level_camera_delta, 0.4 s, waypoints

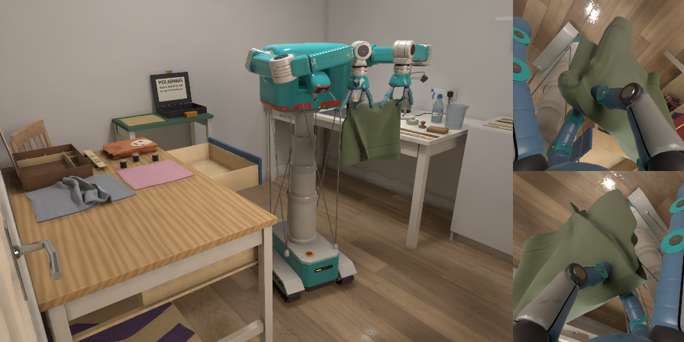R 382 302 1472, 0 100 -1, -44 1 90, 4, tips 0 9 118, 83 0 119, 0 26 121, -75 0 122. L 569 307 1554, 0 100 0, 43 0 -90, 2, tips 0 -1 119, 75 0 122, 0 -16 120, -85 0 118. Base. Camera 1383, -1 35 94, 100 2 0

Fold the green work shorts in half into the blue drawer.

R498500498500500500496t500516486i502500498m500471484r500500499 L498500496500501500498t500483486i501500499m500526483r500500500 B499500501
